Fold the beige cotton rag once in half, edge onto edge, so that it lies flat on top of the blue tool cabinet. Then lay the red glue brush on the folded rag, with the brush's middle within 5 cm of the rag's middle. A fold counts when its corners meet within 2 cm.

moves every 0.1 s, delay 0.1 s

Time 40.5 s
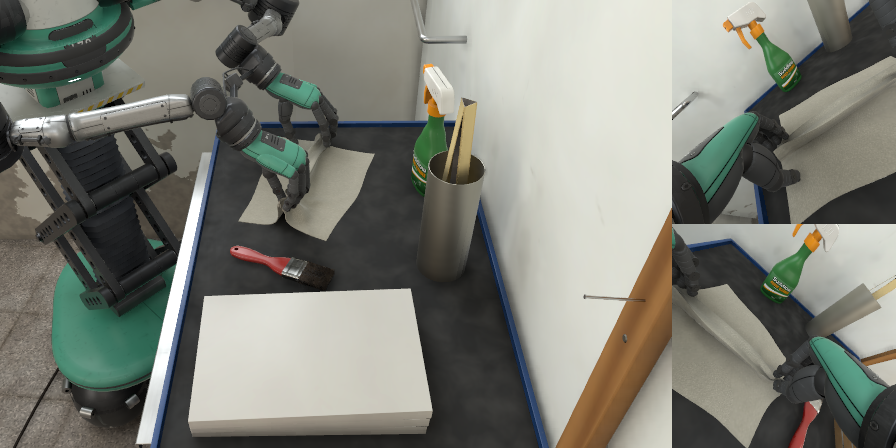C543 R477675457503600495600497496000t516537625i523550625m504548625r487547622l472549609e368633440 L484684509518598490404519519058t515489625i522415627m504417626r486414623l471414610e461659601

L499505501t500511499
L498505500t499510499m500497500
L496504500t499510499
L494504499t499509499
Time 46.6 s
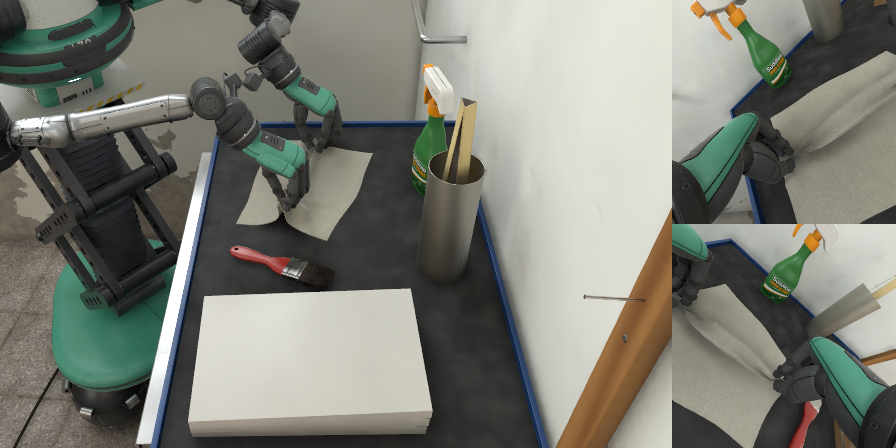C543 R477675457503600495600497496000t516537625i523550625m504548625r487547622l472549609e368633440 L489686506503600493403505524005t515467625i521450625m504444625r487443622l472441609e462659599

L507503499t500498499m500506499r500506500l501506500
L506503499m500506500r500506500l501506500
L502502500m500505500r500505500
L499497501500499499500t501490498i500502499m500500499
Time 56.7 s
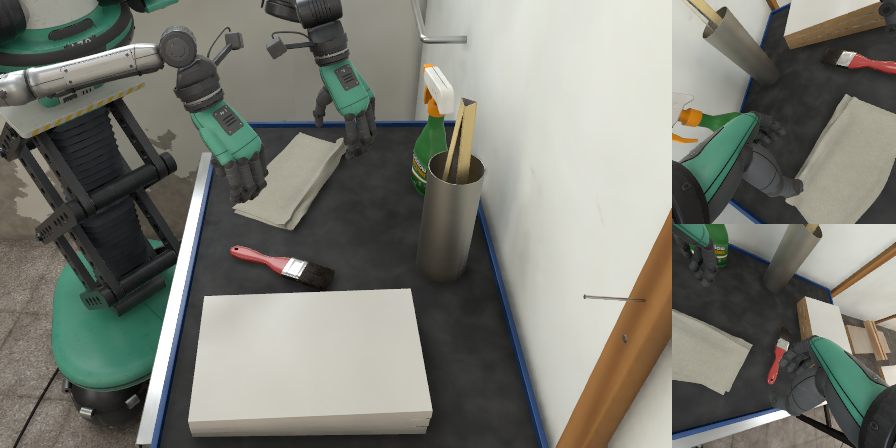C543 R456655444483598508582519446040t515519624i521575626m504575625r487575621l472577609e363616436 L496666483486598517437478575075t515498624i521408626m504408626r488407622l473409608e473640573

R470480490497505496500 L487500460494526492500
R473483492498504496500 L487501460494526493500
R475484492498504497500 L487502459494526493500
R476486492498504498500 L487504458494525492500
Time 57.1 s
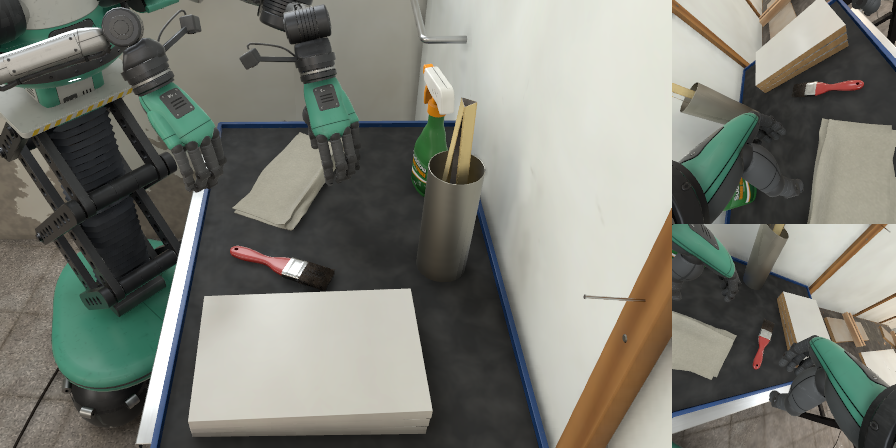C543 R443646440491599505579510439040t515519624i521575626m504575625r487575621l472577609e348613430 L491666465503599511470490595075t515498624i521408626m504408626r488407622l473409608e472641563

R477487493498504498500 L487505457494525492500e493499474
R478487493498504497500 L486506456494526493500
R478487493498504497500 L486507454494526493500
R479488493498503497500 L487511455495523493500
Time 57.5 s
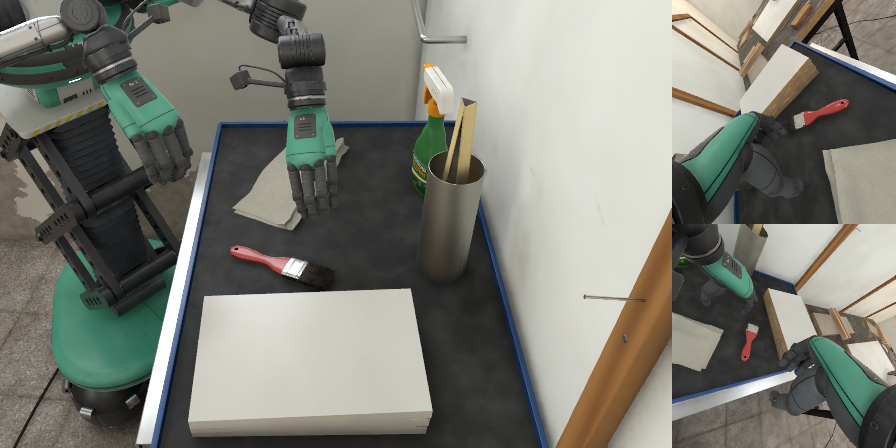C543 R433641436496600502575505434040t515519624i521575626m504575625r487575621l472577609e338612427 L486668445516599499509499600075t515498624i521408626m504408626r488407622l473409608e468641551

R482490494499503498500 L488515459495519494500
R486492496499503498500 L490518466496514496500
R490494497 L493518475497510497500
R494496499499501499500 L496513485498506498500
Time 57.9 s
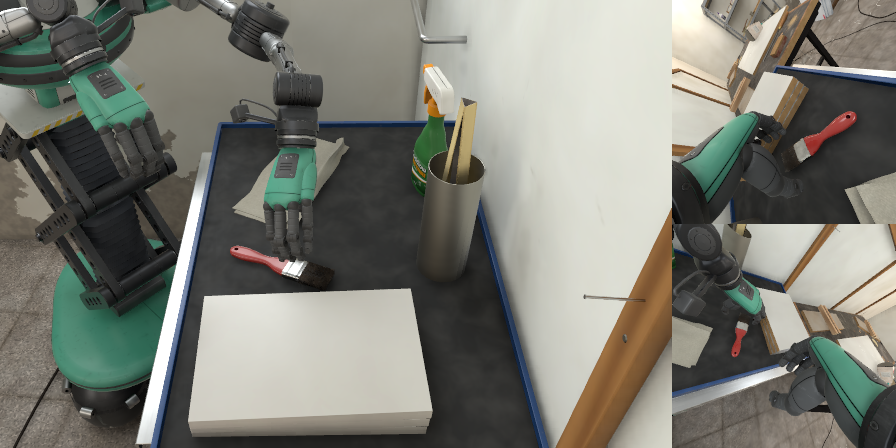C543 R426637434500600500572500431040t515519624i521575626m504575625r487575621l472577609e330611426 L481675428522597489534503594075t515498624i521408626m504408626r488407622l473409608e460640536

R498498500 L499506494
L500501499
hold
hold
L502506499500501500500t500494500i500504500m500505500r500505500l500505501
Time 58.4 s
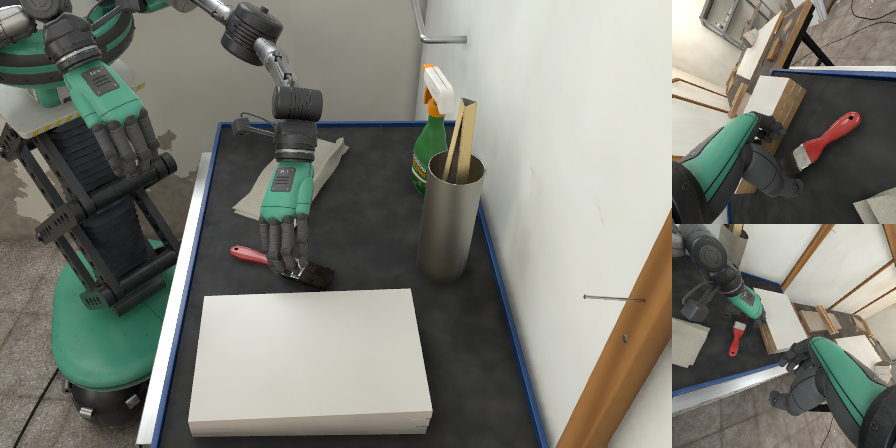C543 R425636433501600500572499431040t515519624i521575626m504575625r487575621l472577609e328611426 L480677426523596486538504592075t515498624i521408626m504408626r488407622l473409608e457640532

L503513498l500505501
L502516499500501500500m500505500r500505500
L501516500t500495500i500504500m500505500r500505500l499499499
L501514500t500495500i500504500m500505500r500505500l499497498
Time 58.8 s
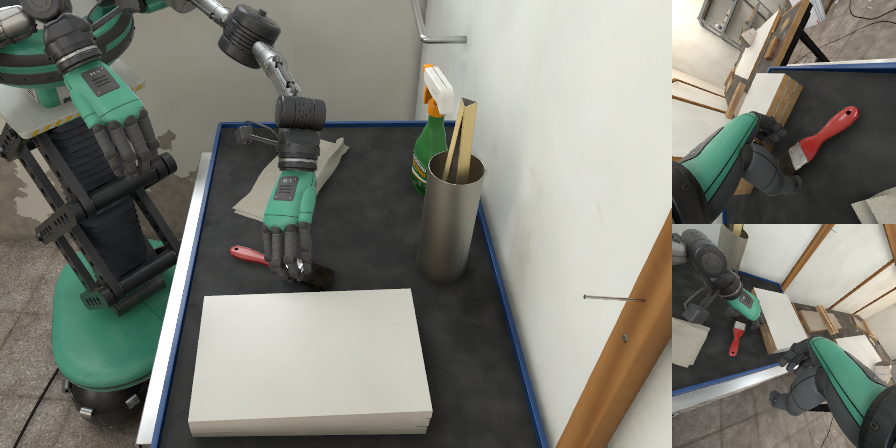C543 R425636433500600500572499431040t515519624i521575626m504575625r487575621l472577609e328611426 L481682425523596486539504592066t515493624i521412626m504413626r488412622l474417611e456641531

L500511500t500495500i500504500m500505500r500505500
L499506500t500496500i500504500m500505500r500505500l499492498
L500503500t500496500i500504500m500505500r500505500
Lt501495500i500504500m500505500r500505500
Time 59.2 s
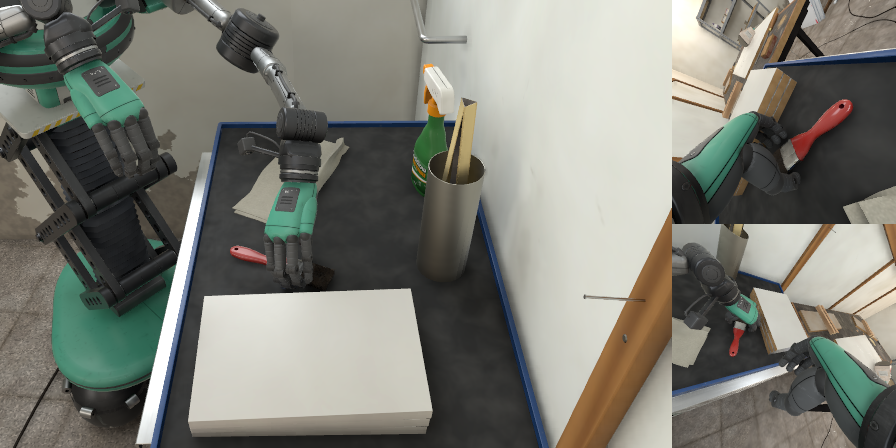C543 R425636434501600500572499431040t515519624i521575626m504575625r487575621l472577609e328611426 L481686425523596486539504592056t514489624i521416626m504419626r488418622l473416611e455643531

Li500505500m500506500r500505500
Lt501495500i500505500m500506500r500505500
Li500505500m500506500r500505500
L500502500t501495500i500506500m500506500r500505500
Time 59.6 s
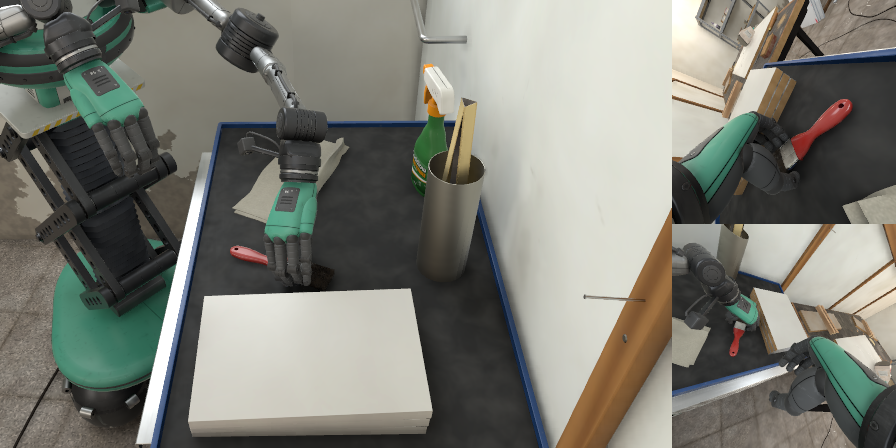C543 R425636434501600500572499431040t515519624i521575626m504575625r487575621l472577609e328611426 L482686425523596486539504592048t514487624i521422626m504426626r488424622l472410609e455643531

Li500506500m500506500r500505500
L500502500500500501500t501495500i501506500m500506500r500505500
Lt501495500i501506500m500506500r500505500
Lt501500500i500506499m500501499r500505500
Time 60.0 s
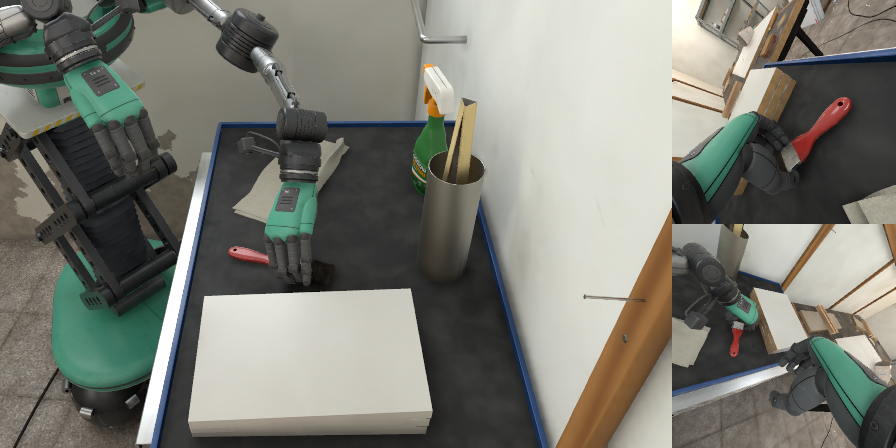C543 R425636434500600500572499431040t515519624i521575626m504575625r487575621l472577609e328611426 L482686425523596487539504592040t514486624i521429626m504432626r488431622l472410609e455643531

L500501500t501500500i500506500m500500499r500505500
L500496500t501498500i500501500m500502499r500506500
L501489501t502490499i500503499m500504499
L501482500t501483498i500506498m500506499
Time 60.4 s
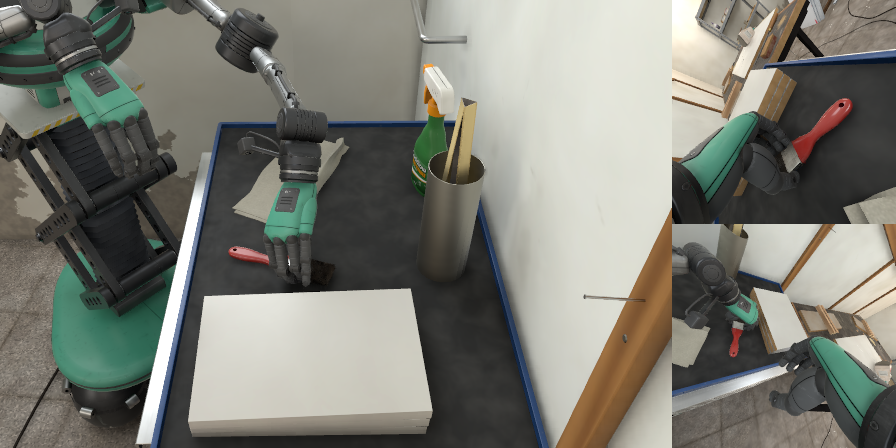C543 R425636433500600500572499431040t515519624i521575626m504575625r487575621l472577609e328611426 L481686425522597487539504592038t514487624i521433626m504433625r488437622l472410609e455643531

L500479500t501485498m500505499
L499479500i500507498
L499482501t500487498i499508498m500506498
L499489501
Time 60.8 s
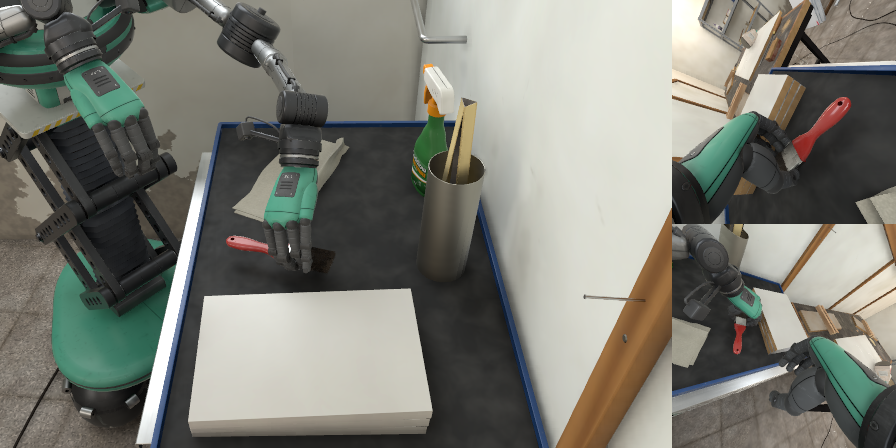C543 R425636434501600500572499431040t515519624i521575626m504575625r487575621l472577609e328611426 L482678425522597486539504592036t515484624i521432626m504434626r488440622l472410609e456640531

L500495500
hold
hold
L500499508500495500500e509503512
